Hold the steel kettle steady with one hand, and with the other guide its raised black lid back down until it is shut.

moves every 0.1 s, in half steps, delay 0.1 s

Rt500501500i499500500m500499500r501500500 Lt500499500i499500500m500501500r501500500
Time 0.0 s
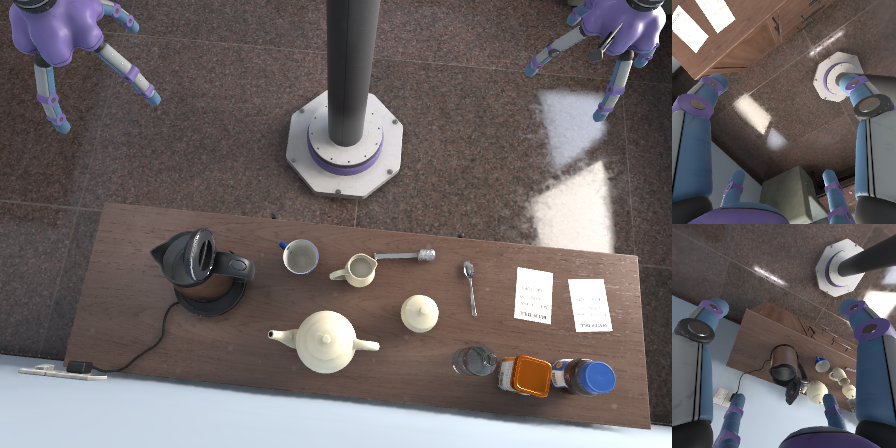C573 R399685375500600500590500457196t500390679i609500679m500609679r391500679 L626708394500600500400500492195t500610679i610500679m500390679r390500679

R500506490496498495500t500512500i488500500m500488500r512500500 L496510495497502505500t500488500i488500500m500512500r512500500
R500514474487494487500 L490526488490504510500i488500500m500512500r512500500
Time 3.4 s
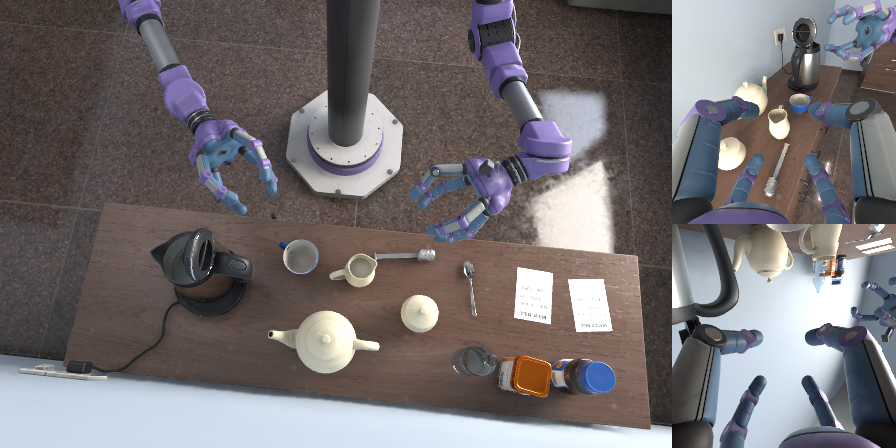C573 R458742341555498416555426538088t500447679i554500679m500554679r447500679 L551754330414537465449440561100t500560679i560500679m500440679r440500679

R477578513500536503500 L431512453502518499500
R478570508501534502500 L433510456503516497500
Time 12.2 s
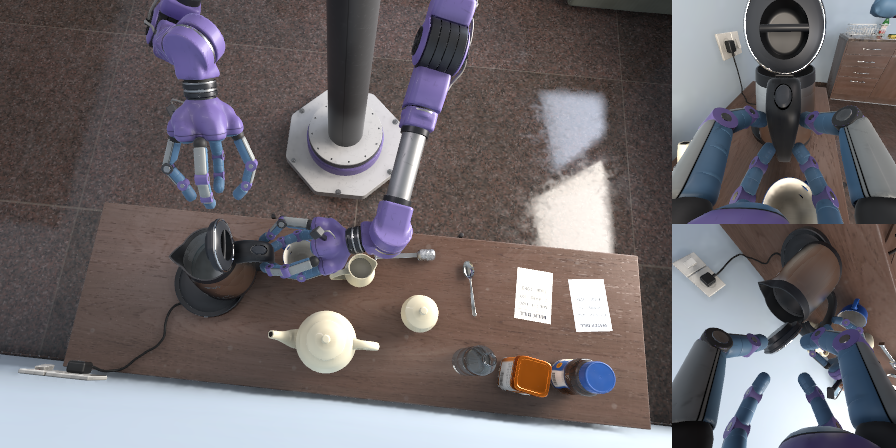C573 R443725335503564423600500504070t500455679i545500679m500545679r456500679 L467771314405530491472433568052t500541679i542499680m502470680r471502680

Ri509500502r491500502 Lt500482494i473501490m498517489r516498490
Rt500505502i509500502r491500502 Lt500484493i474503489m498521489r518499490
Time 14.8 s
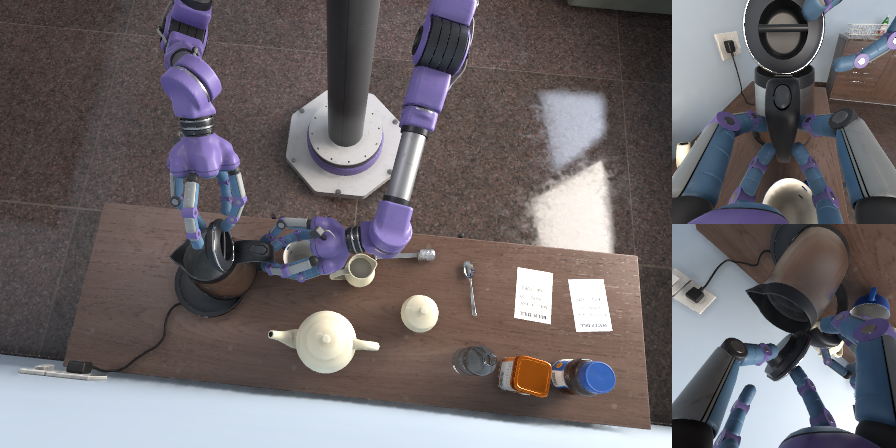C573 R440735322504564423598484492030t500475679i579500679m500525679r420500679 L466771314405530491473433569046t500536679i536495679m502470678r472501677

R482508494501522473500
R481510495503522475500
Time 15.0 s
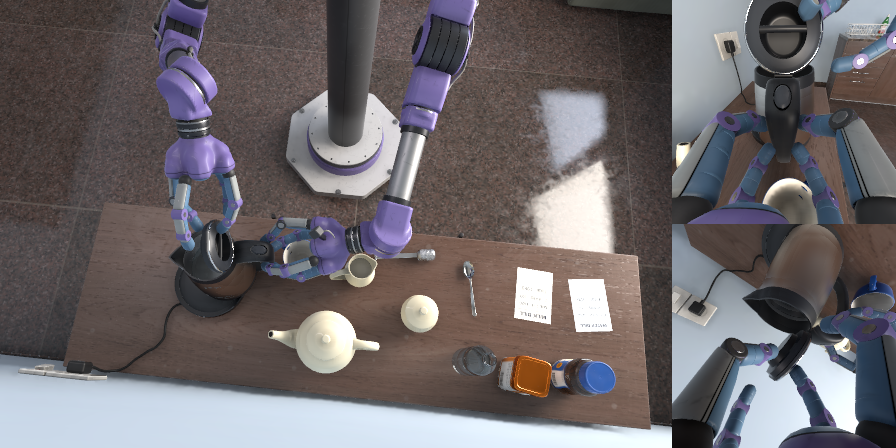C573 R438736321504564423595474484030t500475679i579500679m500525679r420500679 L466771314405530491472433569046t500536679i535496679m502470678r472501677

R481512495503522475500 Lt499483493i478513490
R481512495500520474500
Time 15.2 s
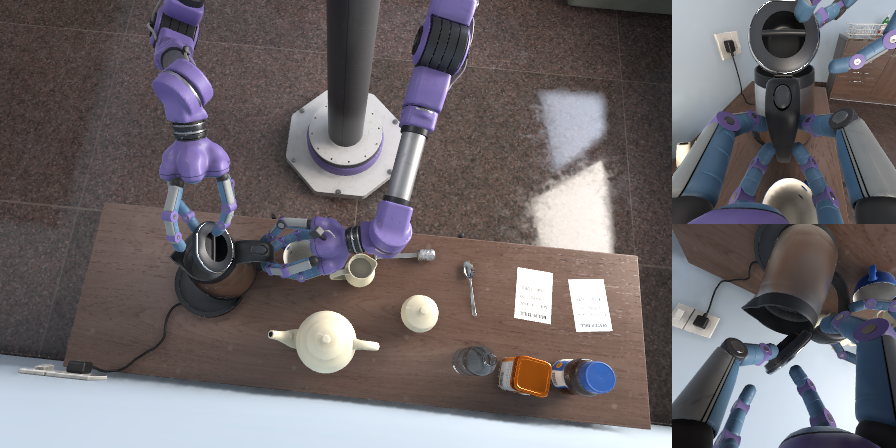C573 R436737321504565424591465475030t500475679i579500679m500525679r420500679 L467771314405530491472433569046t500536679i535496679m502470678r472501677

R482514497500520474500
R482516497501522473500 Lt499483492m493517492r515491493
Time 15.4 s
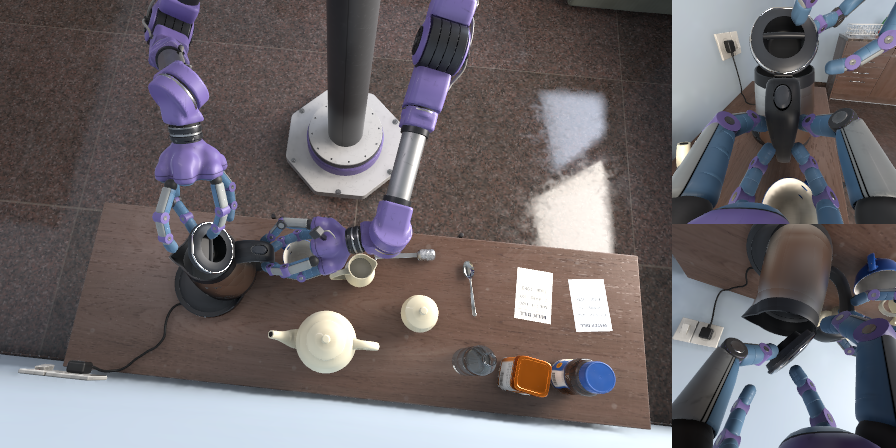C573 R434739320504564423585457469030t500475679i579500679m500525679r420500679 L466771314405530491473433569046t500535679i536496679m502470678r472501677

R483516495501522473500
R483516495503522475500
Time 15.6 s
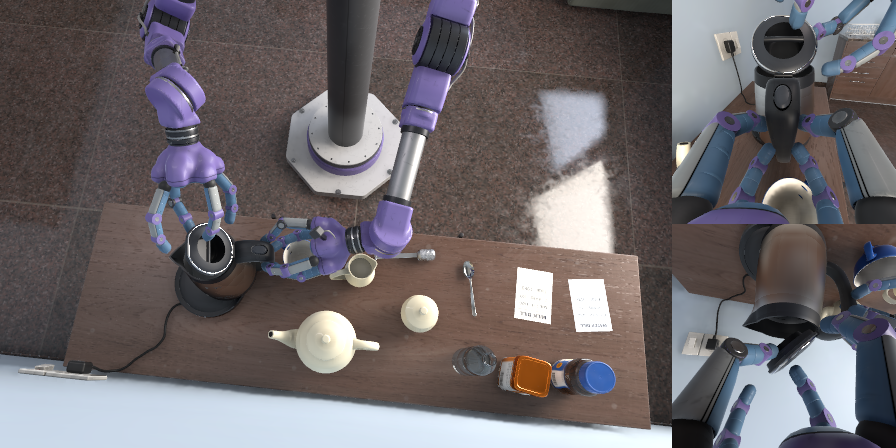C573 R432740320504564424577449461030t500475679i579500679m500525679r420500679 L467771314405530491473433569046t500535679i536496679m502470678r473501677

R486516496503522475500
R487516497500522474500
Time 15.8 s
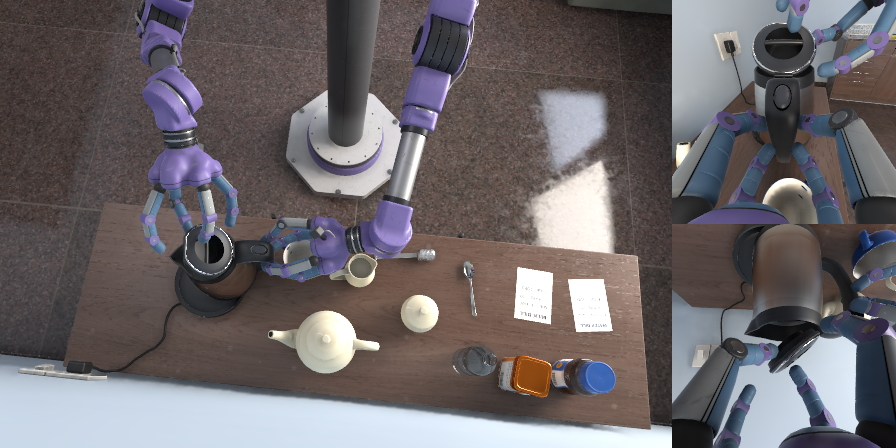C573 R430742319504565424568442455030t500475679i579500679m500525679r420500679 L467771314405530491472433569046t500535679i536496679m502470678r473501677

R487516497500522474500
R490514498501522473500
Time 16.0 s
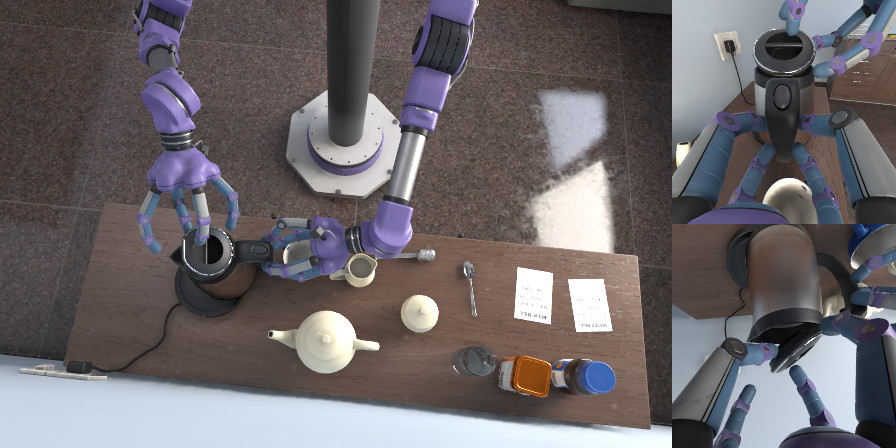C573 R429744319504564423558436449030t500475679i579500679m500525679r420500679 L467771314405530491472433569046t500535679i536495679m502470678r473501677

R490510498501522473500
R490508498503522475500t500500501
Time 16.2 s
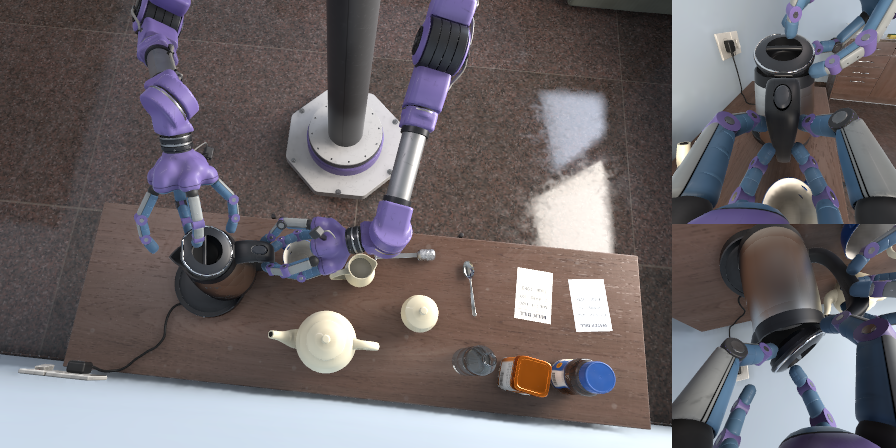C573 R428745319504564424546431444030t500475679i579500679m500525679r420500679 L467771314405530491472433569046t500535679i536496679m502470678r473501677

R492508499501520476500
R491506508501518476500t500501500 Lt499483492i479513490m492517492r514491493
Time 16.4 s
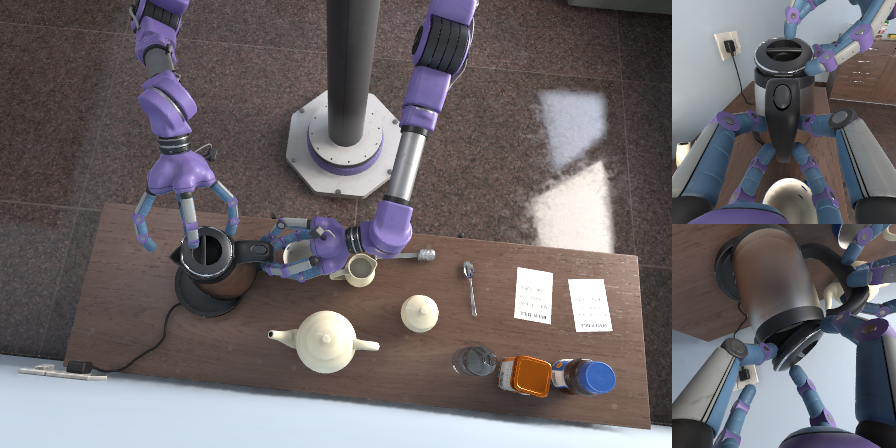C573 R427746318504565424534427440031t500475679i579500679m500525679r420500679 L467771314405530491472433569046t500535679i536496679m502470678r473501677

R488504517501518479500
R491502520502516483500
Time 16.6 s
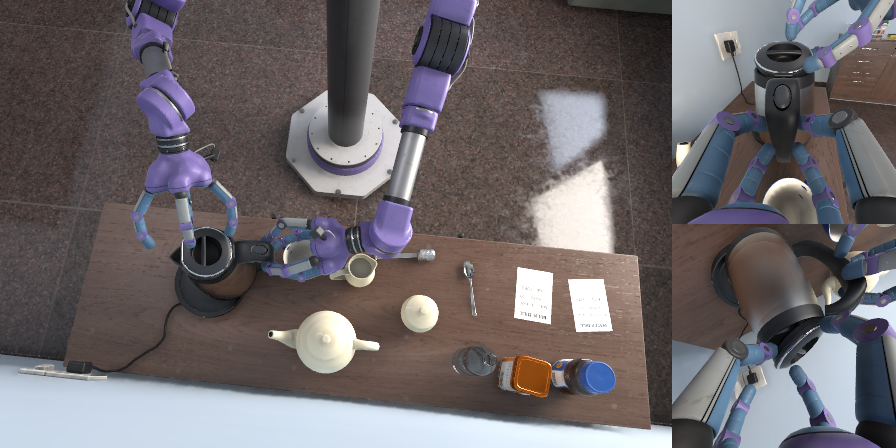C573 R425747320504564424523425438030t500475679i579500679m500525679r420500679 L467771314405530491472433569046t500535679i536495679m501470678r473501677

R495502517501512486500 Lt499483492m492516493
R499502514501506492500
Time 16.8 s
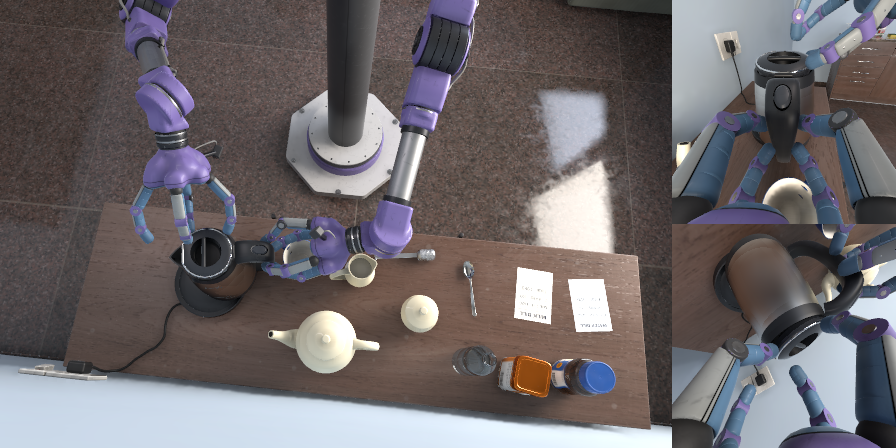C573 R425747322504564424515424437030t500476679i579500679m500525679r420500679 L467771314405530491472433569046t500535679i536495679m501470678r473501677

R499504514
R500506513
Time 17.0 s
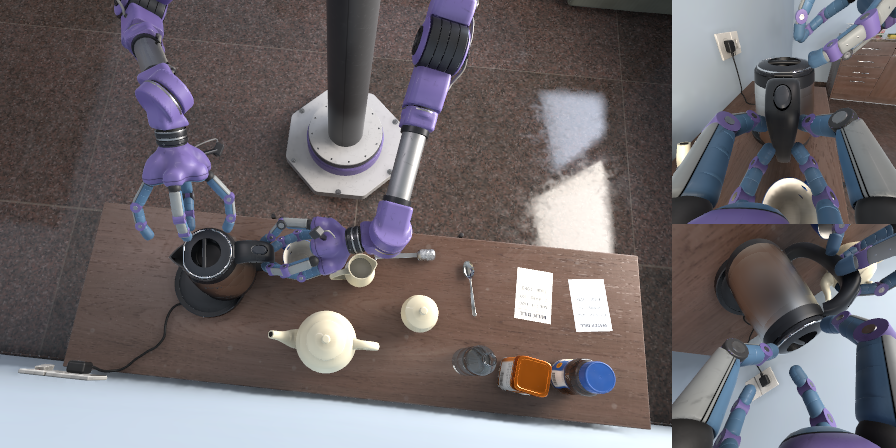C573 R425747323504564424512424436030t500476679i579500679m500525679r420500679 L467771314405530491472433569046t500535679i536495679m501470678r473501677

R502508512
R504516512
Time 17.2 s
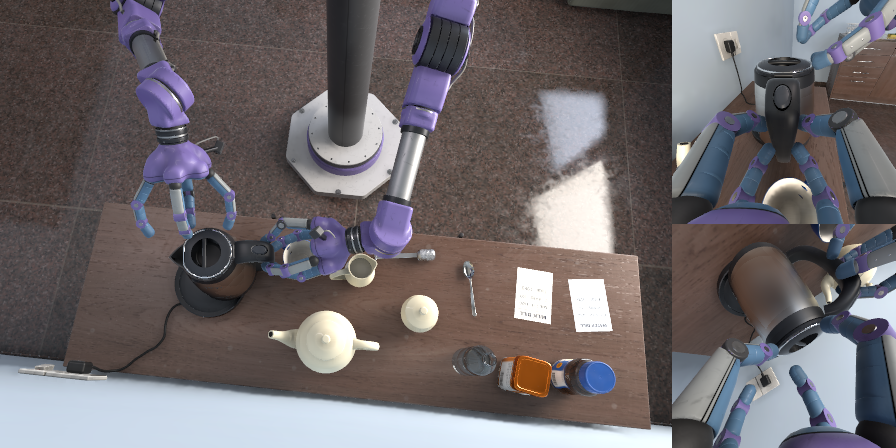C573 R425748325504564424512424436030t500476679i579500679m500525679r420500679 L467771314405530491472433569046t500535679i536495679m501470678r473501677

R506524513
R509526511
